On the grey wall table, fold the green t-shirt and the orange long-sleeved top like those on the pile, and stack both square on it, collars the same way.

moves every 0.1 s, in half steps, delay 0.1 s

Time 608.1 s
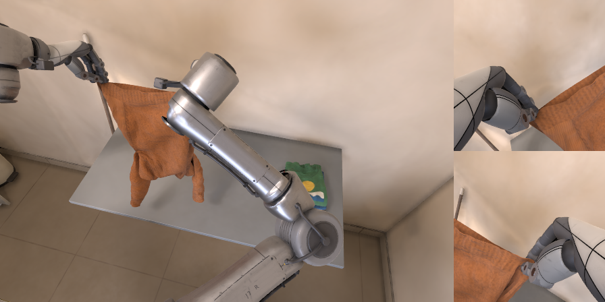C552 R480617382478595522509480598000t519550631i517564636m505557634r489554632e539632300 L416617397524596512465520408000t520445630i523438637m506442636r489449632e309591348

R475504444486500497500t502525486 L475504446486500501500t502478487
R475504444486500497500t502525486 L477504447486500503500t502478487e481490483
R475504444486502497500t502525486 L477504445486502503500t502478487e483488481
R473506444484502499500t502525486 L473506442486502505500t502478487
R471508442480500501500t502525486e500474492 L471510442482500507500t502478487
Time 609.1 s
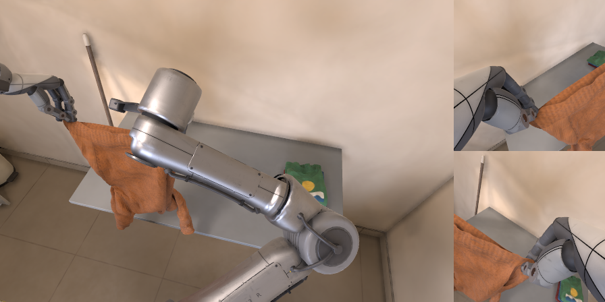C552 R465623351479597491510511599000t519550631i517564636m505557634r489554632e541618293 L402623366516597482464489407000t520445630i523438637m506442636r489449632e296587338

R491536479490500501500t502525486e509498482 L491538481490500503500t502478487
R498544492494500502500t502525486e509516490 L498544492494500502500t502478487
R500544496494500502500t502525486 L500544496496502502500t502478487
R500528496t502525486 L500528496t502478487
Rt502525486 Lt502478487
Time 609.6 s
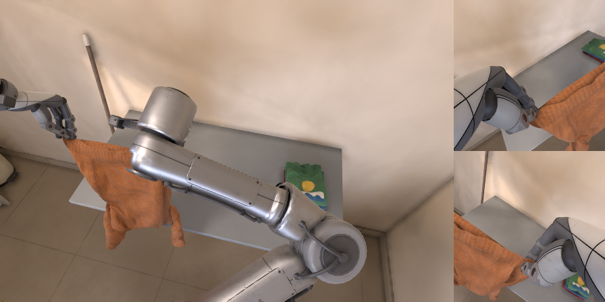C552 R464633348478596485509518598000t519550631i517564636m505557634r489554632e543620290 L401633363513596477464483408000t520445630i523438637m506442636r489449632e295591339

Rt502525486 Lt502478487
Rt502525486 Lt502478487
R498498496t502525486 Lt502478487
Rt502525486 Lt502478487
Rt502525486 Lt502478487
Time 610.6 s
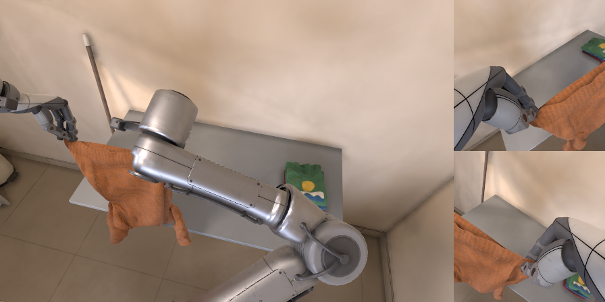C552 R464633348478596485509518598000t519550631i517564636m505557634r489554632e543620290 L401633363514596477464483408000t520445630i523438637m506442636r489449632e295591339

Rt502525486 Lt502478487
R498504498t502525486 L498504498t502478487
R498514498t502525486e500518504 L498512496t502478487e504512502
R500524496t502525486e500530504 L498524496t502478487e504524502
R500534496t502525486e500538504 L500534498t502478487e504536502
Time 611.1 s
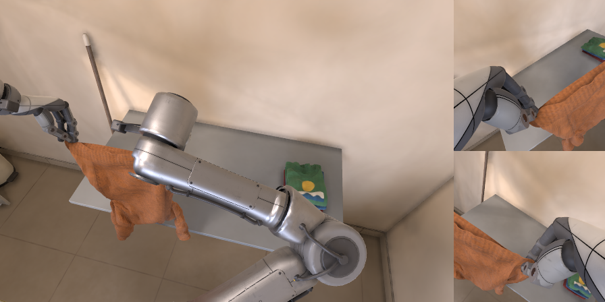C552 R464636348478596485509517598000t519550631i517564636m505557634r489554632e543621290 L401635363514596477464483408000t520445630i523438637m506442636r489449632e295591339

R498542498t502525486e500544502 L500544498t502478487e504544504
R498550498t502525486e500550502 L498550498t502478487e504548504
R498548498t502525486e500550502 L498548498t502478487e502548504
R500542496t502525486e500546502 L498542496t502478487e504546504
R500538496t502525486e500544502 L498540496t502478487e504544504
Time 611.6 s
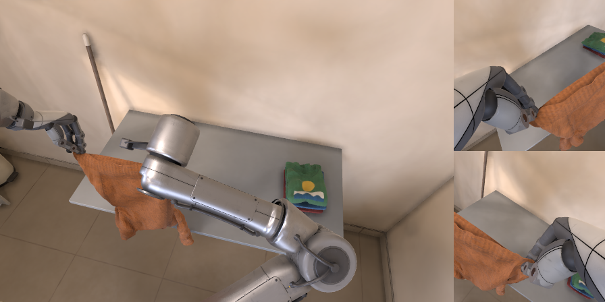C552 R464648348478596485509518598000t519550631i517564636m505557634r489554632e543633290 L401648363514596477464483408000t520445630i523438637m506442636r489449632e295602339

R498536496t502525486e498542504 L498538496t502478487e504542502
R498538498t502525486e498544504 L498538498t502478487e504542502
R498542498t502525486e498546504 L498540498t502478487e504544504
R498540498t502525486e500544504 L498540498t502478487e504542504
R498536498t502525486e500540502 L498538496t502478487e504540502
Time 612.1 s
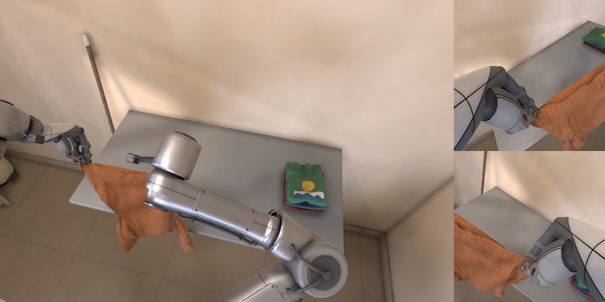C552 R464659348478596485509518598000t519550631i517564636m505557634r489554632e543644290 L401659363513596477464483408000t520445630i523438637m506442636r489449632e295613339

R500538498t502525486e500542502 L498538496t502478487e504542502
R500540496t502525486e500546502 L498540496t502478487e504544504
R500536496t502525486e498542504 L498536498t502478487e504542504
R498536498t502525486e498540504 L498536498t502478487e504540502
R498538498t502525486e498542504 L498538498t502478487e504542502
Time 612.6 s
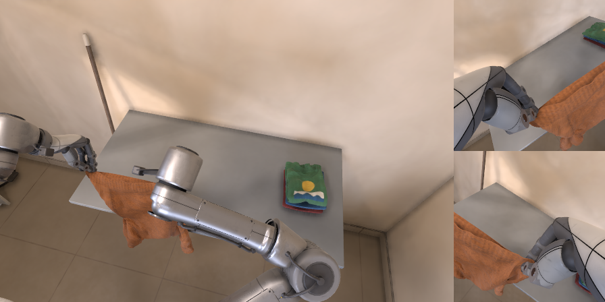C552 R464671348478596485509518598000t519550631i517564636m505557634r489554632e543656290 L401670363514596477464483408000t520445630i523438637m506442636r489449632e295626339

R498540498t502525486e498544504 L498540498t502478487e504542502
R500538498t502525486e500544502 L498540498t502478487e504542504
R500536496t502525486e500540502 L500536498t502478487e504540504
R498534496t502525486e498540502 L500534498t502478487e504538502
R498528498t502525486e496538506 L498528496t502478487e504538500
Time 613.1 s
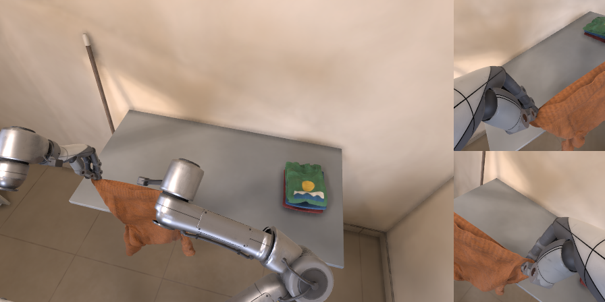C552 R464680348478596485509517598000t519550631i517564636m505557634r489554632e543665290 L401680363514596477464483408000t520445630i523438637m506442636r489449632e295635339

R498518498t502525486e496528506 L498518496t502478487e504530500
Rt502525486 L498506498t502478487
Rt502525486 Lt502478487
Rt502525486 Lt502478487
Rt502525486 Lt502478487
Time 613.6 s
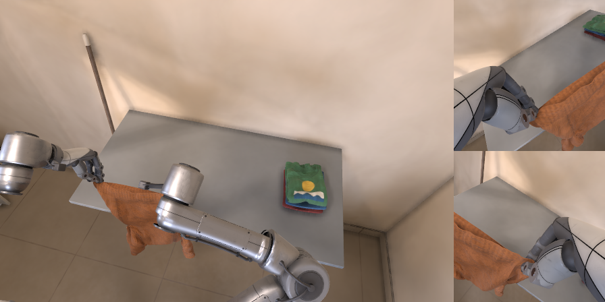C552 R464683348478596485509517598000t519550631i517564636m505557634r489554632e543670290 L401683363514596477464483408000t520445630i523438637m506442636r489449632e295640339

R500500498t502525486 Lt502478487
Rt502525486 Lt502478487
Rt502525486 Lt502478487
R502504508502500500500t502525486 L502504508t502478487
R506514526504500498500t502525486 L504514526502498500500t502478487
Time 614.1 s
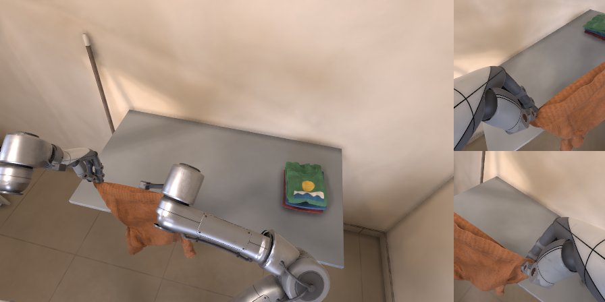C552 R464684348478596485509517598000t519550631i517564636m505557634r489554632e543670290 L401683363514596477464483408000t520445630i523438637m506442636r489449632e296640339

R510520541504500498500t502525486 L508522543504498500500t502478487
R511524547504500500500t502525486 L509524547504500498500t502478487
R511524547504500500500t502525486 L511524547504500498500t502478487
R511522545506500498500t502525486 L509522545506500498500t502478487
R512522543506500498500t502525486 L510522543t502478487
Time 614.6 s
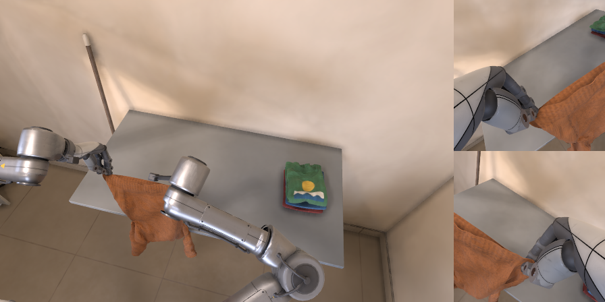C552 R467690361478597489509514599000t519550631i517564636m505557634r489554632e542676294 L404690376514597480464486408000t520445630i523438637m506442636r489449632e299645345

R510522543506500500500t502525486 L510522543504500496500t502478487
R509522545506500500500t502525486 L509524545506500496500t502478487
R511522545506500498500t502525486 L507524547t502478487e515516517
R510524543t502525486 L509524545504498498500t502478487
R510526541t502525486 L510526541502498500500t502478487
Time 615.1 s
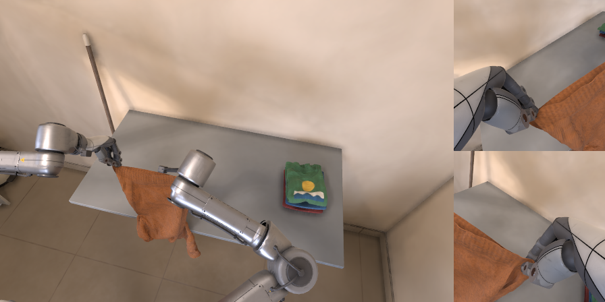C552 R470696372479597492509510599000t519550631i517564636m505557634r489554632e541681297 L406696387516597483464489407000t520445630i523438637m506442636r489449632e301649348

R510528541500500500500t502525486 L508530539500500500500t502478487
R510530541t502525486 L508530541t502478487
R510530539498500500500t502525486 L508530541498500500500t502478487
R510530539t502525486 L508530541t502478487
R510530539498502500500t502525486 L510530539500500502500t502478487
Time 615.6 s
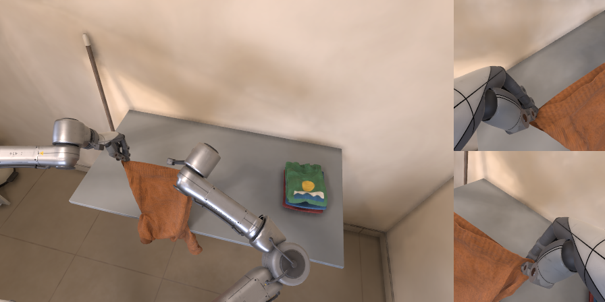C552 R473704384479597491508511599000t519550631i517564636m505557634r489554632e539687302 L409704399515597482464488407000t520445630i523438637m506442636r489449632e306654353

R510530541t502525486 L510530539500500502500t502478487
R510528541t502525486 L510528539498500500500t502478487
R510530539500500500500t502525486 L508530541t502478487e527518518
R508528539498500500500t502525486 L508530541500498500500t502478487
R508528539t502525486 L508528539500498502500t502478487
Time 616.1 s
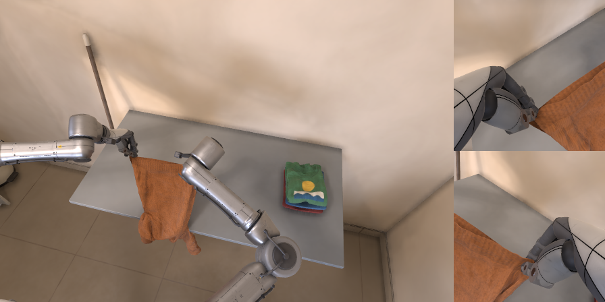C552 R476712395478597489509513599000t519550631i517564636m505557634r489554632e535691307 L411712410515597480464486408000t520445630i523438637m506442636r489449632e312659358

R506522530500500500500t502525486 L506522528t502478487
R503510514t502525486 L501510514500500500500t502478487
Rt502525486 Lt502478487
Rt502525486 L498496496t502478487
Rt502525486 Lt502478487
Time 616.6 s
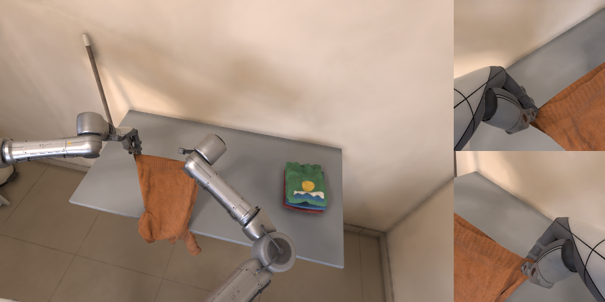C552 R477716400478597488509514599000t519550631i517564636m505557634r489554632e532694310 L413716415514597479465485408000t520445630i523438637m506442636r489449632e316662360

R500500498t502525486 Lt502478487
Rt502525486 Lt502478487
Rt502525486 Lt502478487 B502500500
Rt502525486 Lt502478487 B508499500
Rt502525486 Lt502478487 B518498499
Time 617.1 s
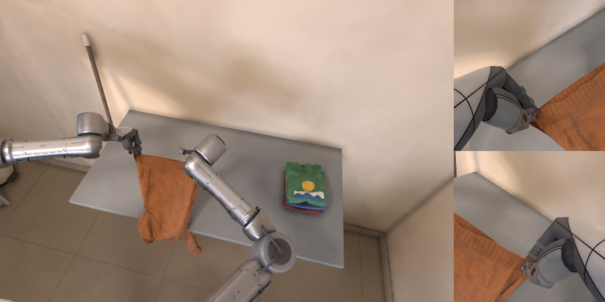C552 R477716400478597489509513599000t519550631i517564636m505557634r489554632e533694310 L413716415514597480465486408000t520445630i523438637m506442636r489449632e316662361

Rt502525486 Lt502478487 B528498499
Rt502525486 Lt502478487 B536498499
Rt502525486 Lt502478487 B542497499
Rt502525486 Lt502478487 B546496499
Rt502525486 Lt502478487 B547496499
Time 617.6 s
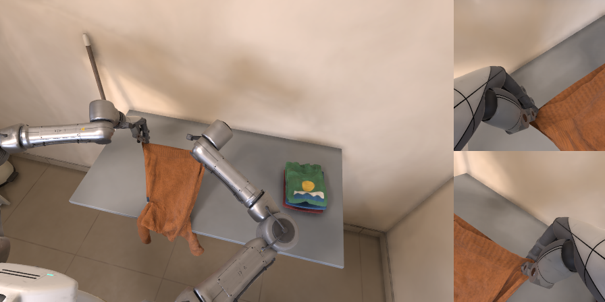C552 R483716420478597489509514599000t519550631i517564636m505557634r489554632e539694329 L420717435514597479464485408000t520445630i523438637m506442636r489449632e322662380

Rt502525486 Lt502478487 B545496499
Rt502525486 Lt502478487 B541497499
Rt502525486 Lt502478487 B534498499
Rt502525486 Lt502478487 B526498499
R496494494t502525486 Lt502478487 B516498500
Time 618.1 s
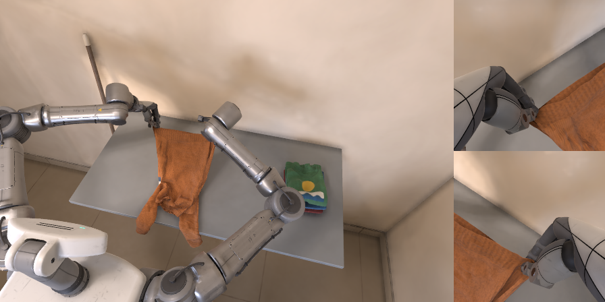C552 R490717437478597489510514599000t519550631i517564636m505557634r489554632e545694345 L426717453514597479464485408000t520445630i523438637m506442636r489449632e328662397

Rt502525486 Lt502478487 B507499500
Rt502525486 Lt502478487
Rt502525486 Lt502478487
Rt502525486 Lt502478487
Rt502525486 Lt502478487
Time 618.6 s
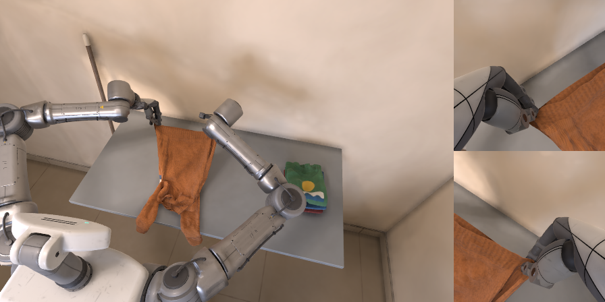C552 R491716439478597489510513599000t519550631i517564636m505557634r489554632e546694349 L427716454514597480464486408000t520445630i523438637m506442636r489449632e329662401

Rt502525486 Lt502478487
Rt502525486 Lt502478487
Rt502525486 Lt502478487
Rt502525486 Lt502478487
Rt502525486 Lt502478487
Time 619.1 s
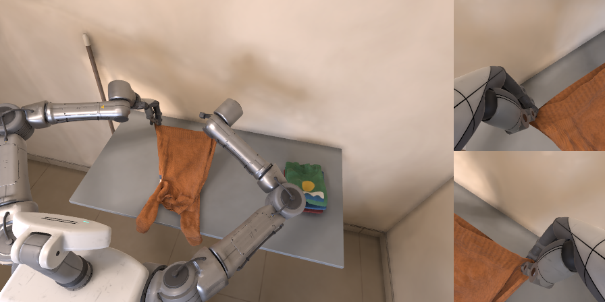C552 R491716439478597489510514599000t519550631i517564636m505557634r489554632e546694349 L427716455514597479464486408000t520445630i523438637m506442636r489449632e329662401

Rt502525486 Lt502478487
Rt502525486 Lt502478487
Rt502525486 Lt502478487
Rt502525486 Lt502478487
Rt502525486 Lt502478487
R500504502t502525486 L500502502t502478487
R501522514498500500500t502525486 L503520514498500500500t502478487
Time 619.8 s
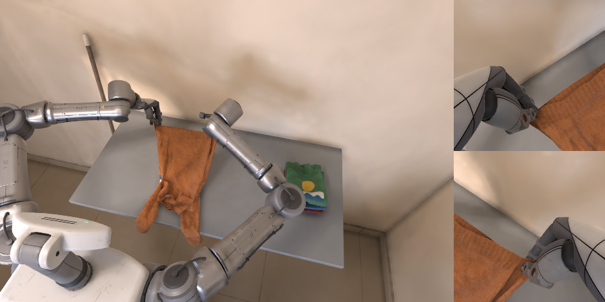C552 R491716440478597489510513599000t519550631i517564636m505557634r489554632e546694349 L427717455514597480464486408000t520445630i523438637m506442636r489449632e330662401

R504538526494500500500t502525486 L504538526496500502500t502478487
R506546534494500502500t502525486 L506548534494500502500t502478487
R506546536494500502500t502525486 L506548534496500502500t502478487
R506546532496500500500t502525486 L506544530496500502500t502478487
R506544530496500500500t502525486 L504542530496500502500t502478487i497525488
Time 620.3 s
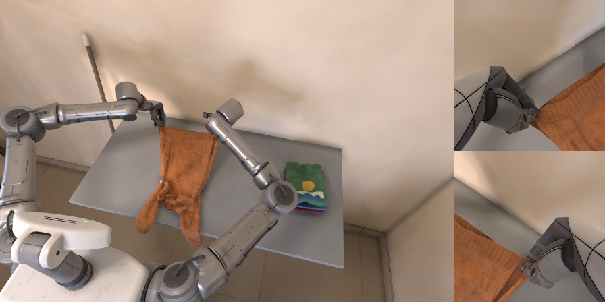C552 R492728449477596483509519598000t519550631i517564636m505557634r489554632e541699354 L429728464512596475464480409000t520445630i523438637m506442636r489449632e336669405

R504544530496500500500t502525486 L506542530496498502500t502478487
R504544532494500500500t502525486 L506546532496498502500t502478487
R506546532494500500500t502525486 L506546532496500502500t502478488i493522490e539530510
R506546530496500500500t502525486 L506546530496500502500t502479488i493520491
R504546526496500500500t502525486 L507544524t502479487
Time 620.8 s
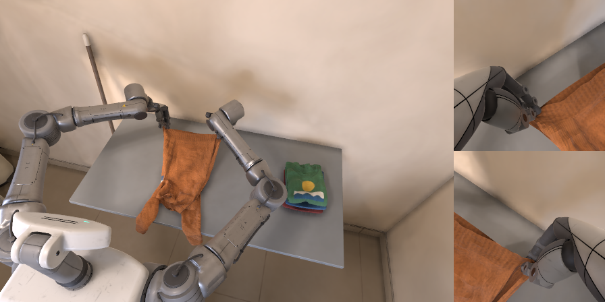C552 R494741457477595478509525597000t519550631i517564636m505557634r489554632e533703360 L430741472511595470465475410000t520444630i527440636m506442636r489449632e345677408

R505546520496500500500t502525486 L505546520498500502500t502478487i494523489
R503546518496500500500t502525486 L503546518496500502500t502478487
R505548518496500500500t502525486 L503548518494500502500t502478487
R505548518496500500500t502525486 L505546518496500502500t502478488
R503548518496502500500t502525486 L505548518496500502500t502478487
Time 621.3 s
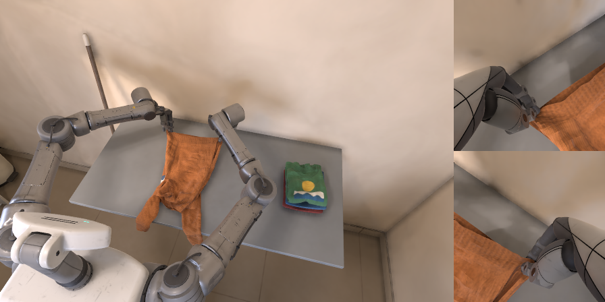C552 R495754463477593473508529595000t519550631i517564636m505557634r489554632e526708365 L432753478509593465465471411000t520445630i526440636m506442636r489449632e354686410

R503546518496502500500t502525486 L505548518496500502500t502478487
R503546518496500500500t502525486 L503548518496500504500t502478487
R505546520496500500500t502525486 L503548518t502478487
R503540516496500500500t502525486 L503540516498498502500t502478487
R502522506t502525486 L502524508t502478487
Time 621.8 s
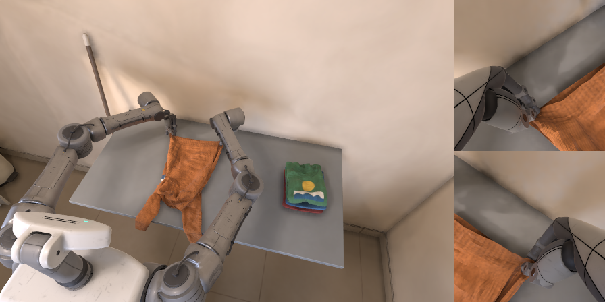C552 R497766469476592469508534594000t519550631i517564636m505557634r489554632e515711371 L433766484508592461466466412000t520444630i526440636m506442636r489449632e366696410

Rt502525486 Lt502478487
R500496496t502525486 Lt502478487
Rt502525486 Lt502478487
Rt502525486 Lt502478487
Rt502525486 L498498496t502478487
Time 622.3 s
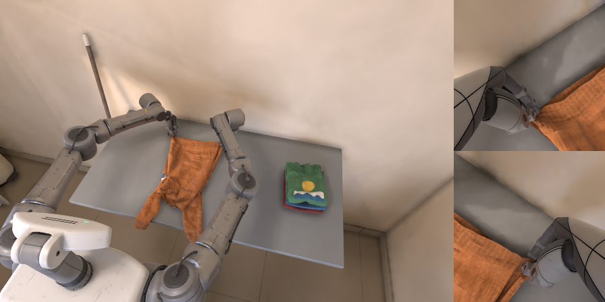C552 R497767469476592469509534594000t519550631i517564636m505557634r489554632e514711372 L433767484508592462466466412000t520444630i526440636m506442636r489449632e368697410

Rt502525486 Lt502478487
R498496494t502525486 Lt502478487
R498494492t502525486 Lt502478487
Rt502525486 Lt502478487
Rt502525486 Lt502478487
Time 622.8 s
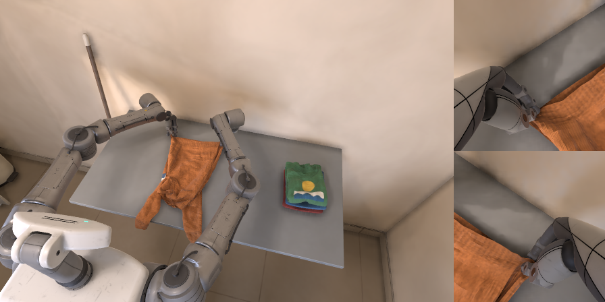C552 R497767469476592469509534594000t519550631i517564636m505557634r489554632e515711371 L433767484508592462466466412000t520444630i526440636m506442636r489449632e367697410

Rt502525486 Lt502478487
Rt502525486 Lt502478487
R498498496t502524487 L498498496t502479488
R498500498502500500500t501517492i504479492m501495498r500502500 L498500498504500498500t500487493i496517492m500509495r500497500e510502501
R500502500506500498500t499502499i506488496m501501500r500506500 L498502500506500496500t499501501i497508497m501503498r500494500
R500504502510500499500t498488503i507498499m501506501r500508500 L498502502508500496500t497516504i499499499m501496499r500493499
R500506502510500499500i504497499m501505502e502506498 L500504502508500496500t497515505i499501499m501499499r500494500
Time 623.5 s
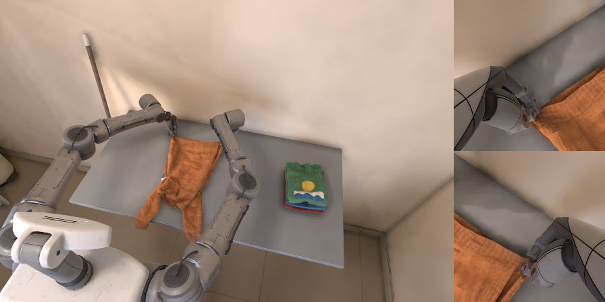C552 R497767469477593471509532594000t519550631i521564637m506558634r489556631e515712371 L433768485509593464466468411000t520445630i527440636m506442636r489446631e366696410

R500504502510500499500t497485503i502502499m501507501r500507500 L500504502510500497500t496521505i499499499m501495499r500493500
R502502502510500501500t499493502i501502500m500503501r500503500 L500504502510500497500t497514503i499499500m500498500r500496500
R502500502510500501500t499495501i500505500m500504500r500505500 L498502502508500496500t499507500i499495500m500495500r500494500
R502498504510500499500t500500499i499502500m500501500r500501500 L498498504508500496500t500499499i500498500m500499500r500498500
R502496504510500499500t500498499i499505500m500504499r500504500 L498496504510500497500t500499499i500495500m500497500r500495500
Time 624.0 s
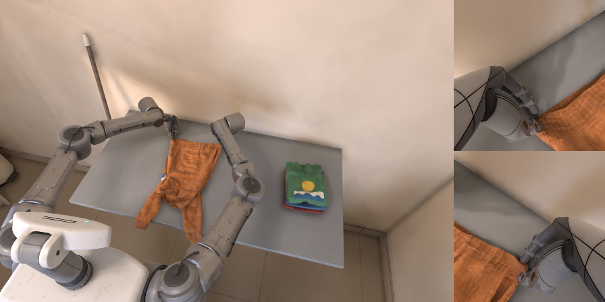C552 R497769471477595480509523597015t516534635i525565635m506566636r489566631e520714368 L434769487511595472465477409014t516466635i525437635m507436635r489436631e362697410

R504494504510500499500t500500499i500501500m500500499r500501500 L500494504510500497500t500499500i500498500m500499500r500498500
R504494504510500499500t499497500i500504500m500503500r500504500 L500494504508500494500t499503500i500495500m500495500r500495500
R504496504510500501500 L500496504508500494500t500501500i500499500m500498500r500499500
R504496504510500501500t499494500i500506500m500506500r500505500 L498496506510500497500t499504500i500496500m500495500r500496500
R502492504510500499500t500498500i500502500m500502500r500501500 L498492506510500497500t500501500i500499500m500499500r500499500
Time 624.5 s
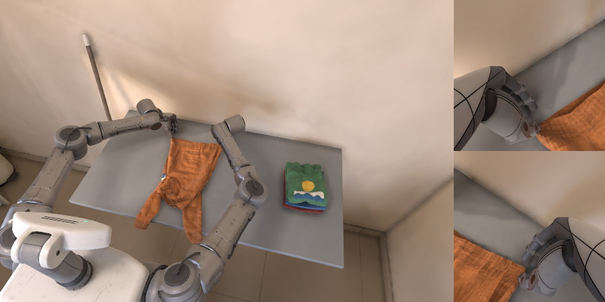C552 R499769474478597488509514599021t516532634i525570635m507569635r489571632e522716366 L434769489515597480464486408018t516466634i525432635m507432635r489432631e358697410

R500476500510500495500t499496500i500504500m500504500r500504500 L496476502510500501500t499504500i500496500m500496500r500496500
R502460496509500490500t500498500i500501500m500502500r500502500 L494460496512500503500t500501500i500499500m500499500r500499500
R502450492509500490500t499495500i500505500m500505500r500505500 L494448494512500505500t499504500i500496500m500496500r500496500
R500448492509500490500t500498500i500501500m500502500r500501500 L494450494512500505500t500501500i500499500m500499500r500499500e492468500
R502450492509500490500t499496500i500504500m500504500r500504500 L494450494512500505500t499504500i500496500m500496500r500496500
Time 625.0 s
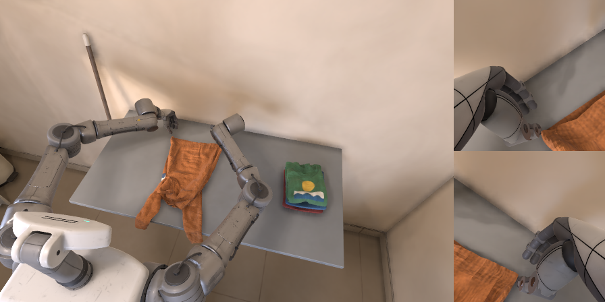C552 R499761474484599497509505599033t515526634i525575635m507575635r489576632e527714363 L433761490513599490464495407026t515470634i525428635m507428635r488428631e353691410

R503452488507500490500t500498500i500501500m500502500r500502500 L493452490512500505500t500501500i500499500m500499500r500499500
R502464468502500492500t499495500i500505500m500505500r500505500 L484462473506500504500t499504500i500496500m500496500r500496500
R499472448498502496500t500498500i500502500m500501500r500501500e533488478 L475474452500498506500t500501500i500499500m499500500r500499500
R500480434496504498500t499496500i500505500m500504500r500504500e540490470 L469480442498496506500t499504500i500496500m500496500r500496500
R498480432494504498500t500499500i500501500m500501500r500502500 L470480438496496504500t500501500i500499500m500499500r500499500
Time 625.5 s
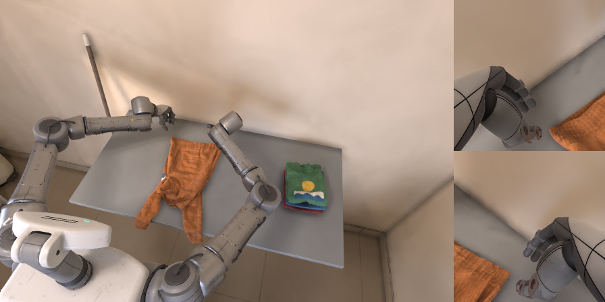C552 R500751467491600500511501599041t514522634i525579635m507579635r489580632e536711357 L429751484508600496465499406033t515473634i525425635m506425635r488424631e343683409

R498482432494504498500t500497500i500502500m500503500r500503500 L469480440496496504500t499504500i500496500m500496500r500496500
R500480434494504500500t500499500m500501500r500501500 L469480442496496504500t500501500i500499500m500499500r500499500e467474490
R500480434494504500500 L469482440496496506500t499504500i500496500m500497500r500496500
R500480434492504498500 L470482438494496506500t500501500i500499500m500499500r501500500
R500482434492504498500 L469480440t499503500i500497500m500497500r500497500
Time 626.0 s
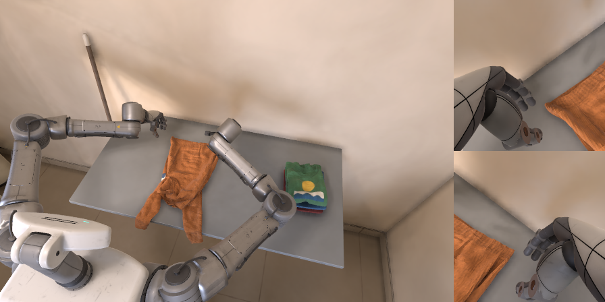C552 R501746450493600497515504599046t514520634i525582635m507582635r489582632e545709348 L421747469505600494469496405041t514477634i525421635m507421635r488420631e331677405

R498480434494502498500t500501500r500499500 L467480442496498504500t500501500i499500500m500499500r500499500
R498480432494502498500m500499500 L469480440494496506500t500502500i500499500m500499500
R500480434492504498500m499500500 L469480440494496506500e479474487
R500482434492504500500i500499500m500499500 L469480440496496506500e475474485
R500482434492504500500 L469480442496496506500e475478485
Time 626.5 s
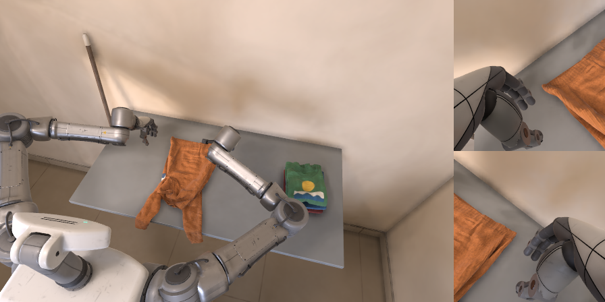C552 R501742434495600493518508598045t514521634i525582635m507581635r489582632e551706341 L414742455502600491472492404044t514479634i525419635m507419635r489418631e323672402

R498482432494504498500 L469482440494496506500e477480485
R498480434494504498500i500499500m500499500 L469482440t500499500i500501500m500501500r500501500e477480483
R500480434492504498500 L469480440496496504500
R500480438492504498500e518474473 L471482444496496506500
R498488460 L482488465
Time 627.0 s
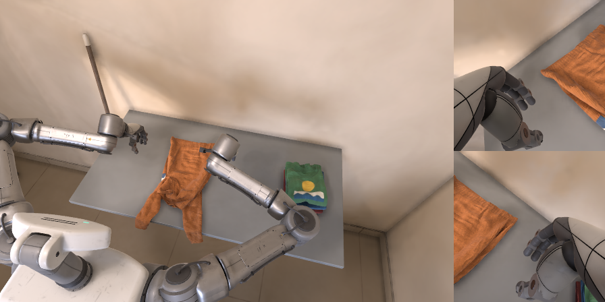C552 R501737417497599488522512597043t514521634i525580635m507580635r489581632e557702333 L406737439499599488476488404043t514479634i525420635m507420635r489419631e315666396

R499494484
hold
L500500500
hold
hold
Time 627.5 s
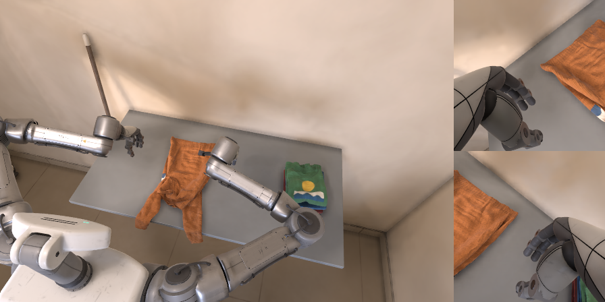C552 R501736412497599486523514596043t514521634i525580635m507580635r489581632e558699330 L404736435497599487477486404043t514479634i525420635m507420635r489419631e313665395

L498496496
L498496496
hold
hold
hold
B496500500
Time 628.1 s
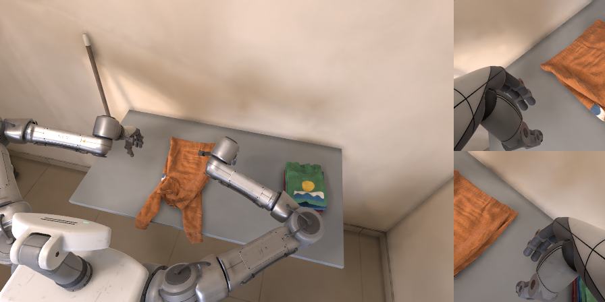C552 R501736412497599486523514596043t514521634i525580635m507580635r489581632e558699330 L404736435497599487477486404043t514479634i525420635m507420635r489419631e313664395

B485498500
B469497500
L499492488 B455495500
B447494500
B446494501
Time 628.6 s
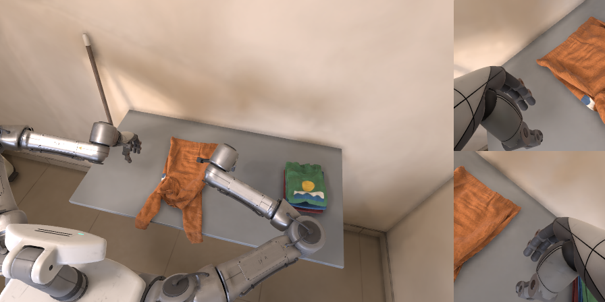C552 R500736401497599486523515596043t514521634i525580635m507580635r489581632e557699319 L402736424497599486477486404042t514479634i525420635m507420635r489419631e311664383

B451495501
B463497500
B480498500
hold
hold
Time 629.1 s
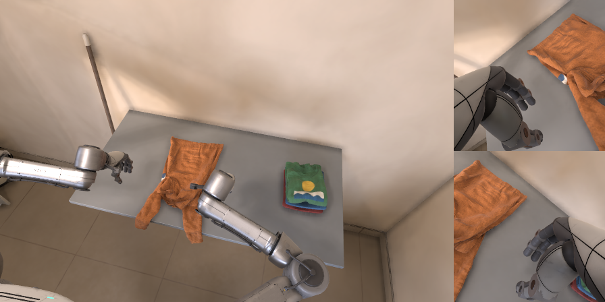C552 R496735378497599487523514596043t514521634i525580635m507580635r489581632e553699298 L399735401497599487477487404042t514479634i525420635m507420635r489419631e309664362

hold
hold
hold
hold
R500500500
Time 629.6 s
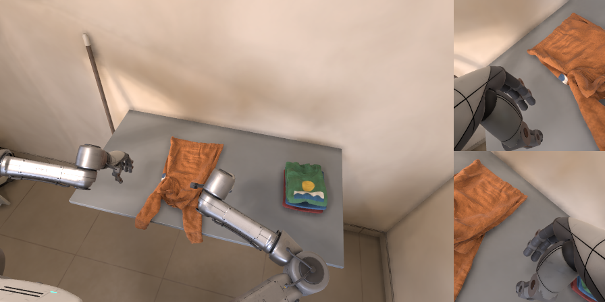C552 R497735379497599486523514596043t514521634i525580635m507580635r489581632e554699298 L399736402497599487477486404042t514479634i525420635m507420635r489419631e309664361

hold
hold
hold
R479506483504494500500 L507506476504506498500
R460516470506488498500 L514516459506512498500
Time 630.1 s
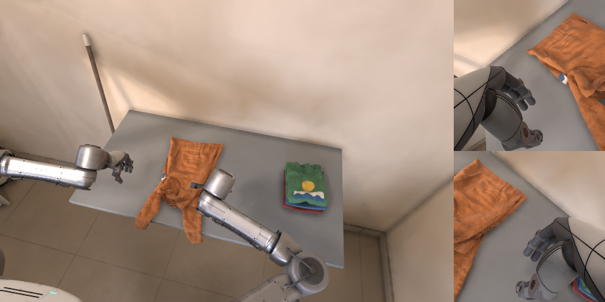C552 R497736379497599486523514596043t514521634i525580635m507580635r489581632e554699298 L399736402497599487477486404042t514479634i525420635m507420635r489419631e309664361

R450522465508486498500 L517524451506514496500
R450524465508486500500 L519522453506514496500
R450524465508486500500 L519524453506514496500
R452522465506486500500 L519522453506514496500
R452522465506486500500 L519524451506514496500
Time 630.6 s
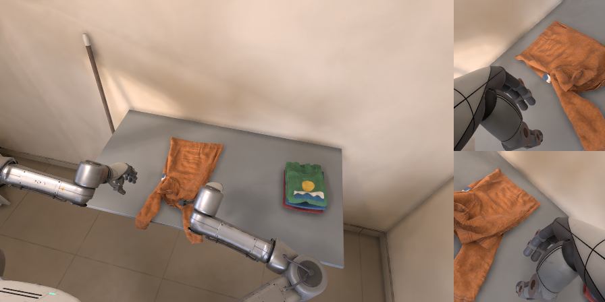C552 R485741371499600493511507599043t514521634i525580635m507580635r489581632e554705296 L404741391498600493466493406042t514479634i525420635m507420635r489419631e308669363

R452522467506486500500 L517522453506514498500
R461518474506488500500 L514518461506512498500e510516509
R471512480506492500500 L512512471504508498500
R467510482504490498500e481558511 L510510475502508498500
R471508484504490498500e435666512 L507510478502506498500
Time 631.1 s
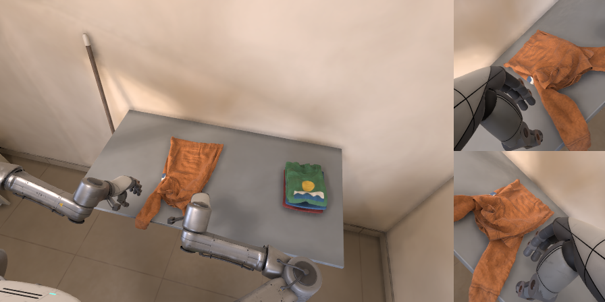C552 R474747364500600499500501600043t514521634i525580635m507580635r489581632e551715298 L409747380499600499455499411042t514479634i525420635m507420635r489419631e310675365

R487508487502496500500e430670502 L503506486502504498500
Re458590496 L500502494
L500498496
hold
hold
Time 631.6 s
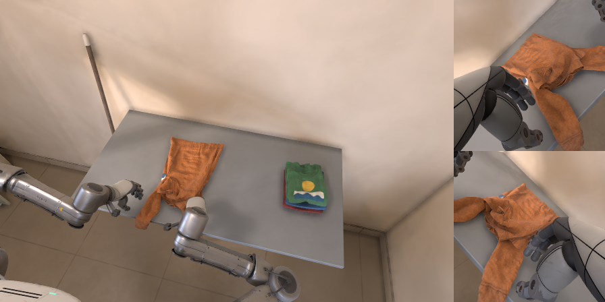C552 R471748362500600500496500600043t514521634i525580635m507580635r489581632e542737298 L410748378500600500453500412042t514479634i525420635m507420635r489419631e311676366

R500498498
L500500500
R502500500 L500500502
hold
hold
R498498498
